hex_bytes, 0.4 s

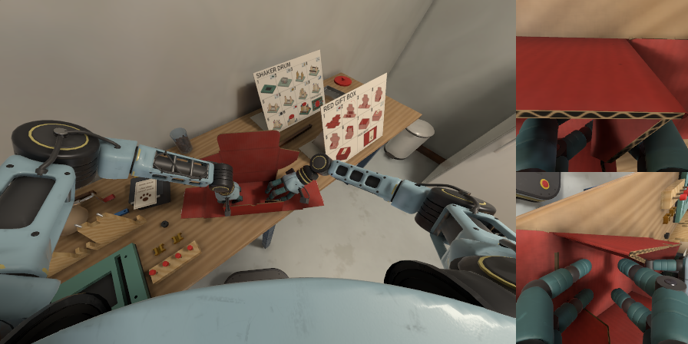R 55 607 296, -72 67 -19, -64 -75 -17, 27, tips 19 -18 131, 19 25 133, -19 18 131, -19 -18 131. L -110 631 301, -3 98 20, -99 0 -11, 0, tips 18 5 128, 19 -10 128, -19 -4 128, -19 10 130. Base. Head -5 56. Camera 650, 0 83 56, 100 0 0

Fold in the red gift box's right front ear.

8666335F67F86E38F7D2C8008008008007BA7F1800800800800800800800804800800800800FFF800800800800800800800800800800800800800800800800800
